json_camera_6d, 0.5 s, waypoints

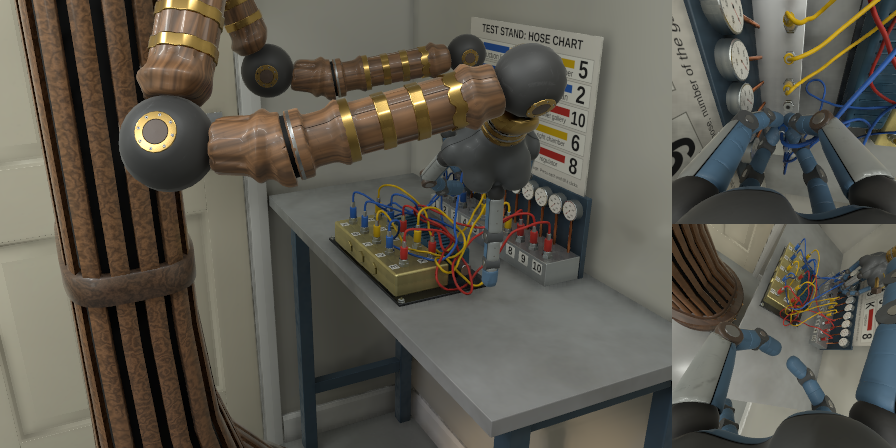R 197 -51 1049, -7 39 92, 99 -7 11, 18, tips 0 -18 162, 146 0 157, 0 19 163, -146 0 158. L 313 -102 1580, 15 89 42, -37 45 -82, 8, tips 0 12 178, 14 0 179, 0 -15 178, -14 -1 178. Camera 1485, -3 -93 -38
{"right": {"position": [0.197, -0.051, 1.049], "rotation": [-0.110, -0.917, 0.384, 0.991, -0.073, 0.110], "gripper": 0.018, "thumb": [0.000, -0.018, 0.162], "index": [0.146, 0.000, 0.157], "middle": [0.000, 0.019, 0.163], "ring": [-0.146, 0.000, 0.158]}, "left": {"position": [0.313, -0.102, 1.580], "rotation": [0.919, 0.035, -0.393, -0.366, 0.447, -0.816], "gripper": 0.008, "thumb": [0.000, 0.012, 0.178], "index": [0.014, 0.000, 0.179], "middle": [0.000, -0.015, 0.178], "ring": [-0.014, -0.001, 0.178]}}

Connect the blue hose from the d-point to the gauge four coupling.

{"right": {"position": [0.197, -0.051, 1.049], "rotation": [-0.110, -0.917, 0.383, 0.991, -0.073, 0.110], "gripper": 0.018, "thumb": [0.000, -0.018, 0.162], "index": [0.146, 0.000, 0.157], "middle": [0.000, 0.020, 0.163], "ring": [-0.146, 0.000, 0.158]}, "left": {"position": [0.314, -0.080, 1.588], "rotation": [0.916, 0.030, -0.401, -0.370, 0.451, -0.812], "gripper": 0.000, "thumb": [0.000, -0.009, 0.164], "index": [-0.017, 0.000, 0.157], "middle": [0.000, 0.015, 0.157], "ring": [0.015, 0.000, 0.157]}}
